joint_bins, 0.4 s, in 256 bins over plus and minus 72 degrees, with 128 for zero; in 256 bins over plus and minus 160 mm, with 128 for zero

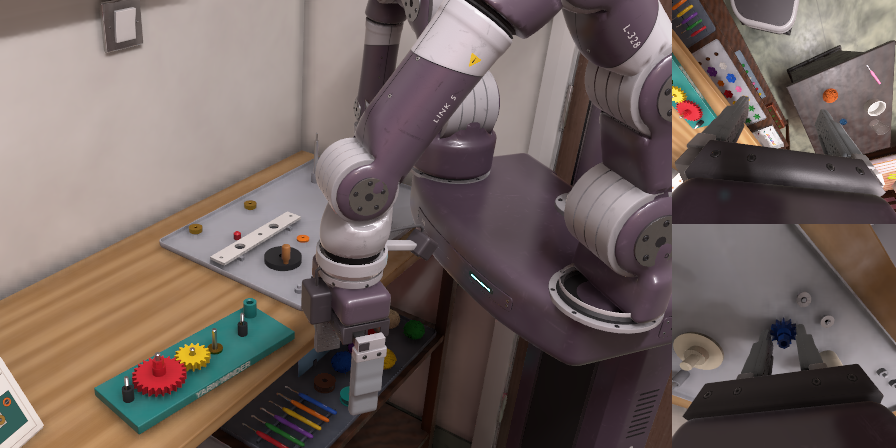R joints 92 35 39 98 1 8 -87, 51 -512 34, 0 0 -100, 9 100 0, 34. L joints -4 7 24 113 0 36 4, 378 168 233, 0 0 -100, 0 100 0, 94. Torso joints 738. Base. Camera 623 717 743, -33 -81 -48, -93 36 5

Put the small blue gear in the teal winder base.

128 129 128 127 128 127 128 93 128 128 128 128 128 128 128 255 128 128 128 128
